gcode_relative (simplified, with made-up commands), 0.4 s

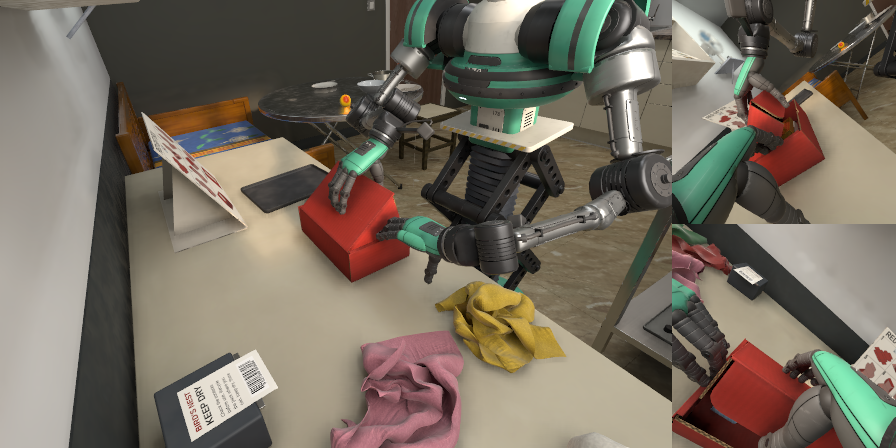R 470 8 918, 11 -1 -99, 99 -5 11, 87, tips 15 -5 124, 21 97 125, 4 97 125, -12 97 121, -27 96 107. L 461 161 859, 2 -44 -90, -1 90 -44, 96, tips 15 12 123, 21 -106 124, 4 -107 125, -13 -107 122, -28 -105 102. Base. Camera 857 562 1298, -42 -73 -54, -84 54 -8

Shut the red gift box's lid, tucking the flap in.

T1 G91 G1 X-13.8 Y0.7 Z-12.3 A0.1 B2.8 C0.0 S74.1
T1 M100 (thumb) -0.4 3.0 1.0
T1 M100 (middle) -0.1 -0.9 -0.4
T2 G91 G1 X-0.2 Y0.2 Z6.0 A0.0 B0.0 C0.0 S87.5
T2 M100 (middle) -0.3 0.3 1.1
